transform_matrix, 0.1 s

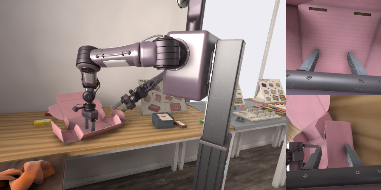R 519 -24 891, 60 49 -63, -15 -71 -69, 54. L 553 178 815, 0 1 -100, 98 -18 0, 66. Base. Camera -201 769 1261, 53 -81 -23, -83 -56 6
right matrix: 0.786 -0.145 0.601 0.519 -0.506 -0.710 0.490 -0.024 0.356 -0.689 -0.631 0.891; gripper: 0.054
left matrix: 0.183 0.983 0.002 0.553 0.983 -0.183 0.012 0.178 0.012 -0.001 -1.000 0.815; gripper: 0.066
base: 0.000 0.000 0.000

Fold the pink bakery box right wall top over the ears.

right matrix: 0.788 -0.149 0.598 0.518 -0.497 -0.726 0.475 -0.026 0.363 -0.671 -0.646 0.900; gripper: 0.069
left matrix: 0.183 0.983 0.006 0.545 0.983 -0.183 0.003 0.157 0.004 0.006 -1.000 0.804
